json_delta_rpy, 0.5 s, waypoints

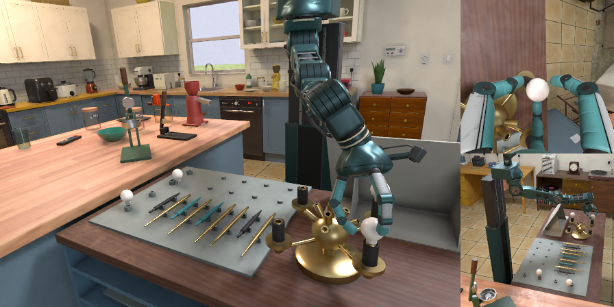R 672 312 171, 42 26 -87, 82 -51 25, 52, tips 0 -35 152, 30 17 152, -30 17 152. Base. Camera 1201 335 481, -82 -48 -31, -49 87 -6

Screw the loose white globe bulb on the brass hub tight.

{"arm": {"position": {"x": 0.2, "y": 0.0, "z": -0.2}, "rotation": {"roll": 0.0, "pitch": 0.0, "yaw": -0.1}, "grip": 0.24, "thumb": {"thumb_x": 0.0, "thumb_y": 10.3, "thumb_z": 0.0}, "index": {"index_x": -6.4, "index_y": -3.4, "index_z": 0.0}, "middle": {"middle_x": 7.8, "middle_y": -4.2, "middle_z": 0.0}}}
